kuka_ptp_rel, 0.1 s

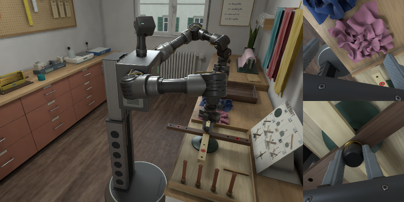R joints 102 13 -110 109 -70 5 128, 467 -95 126, 0 0 -100, 84 -55 0, 31. L joints 126 36 -129 94 -72 27 0, 551 350 271, 0 0 -100, 61 -79 0, 110. Torso joints 738. Base. Camera 353 -1089 789, -19 87 -45, 98 22 0

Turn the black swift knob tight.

R: PTP_REL {A1 -0.54, A2 0.12, A3 0.81, A4 -0.14, A5 -0.81, A6 -0.24, A7 12.74}
R: GRIP(0.5)
L: PTP_REL {A1 -0.02, A2 -0.08, A3 0.01, A4 -0.05, A5 -0.01, A6 0.03, A7 0.02}
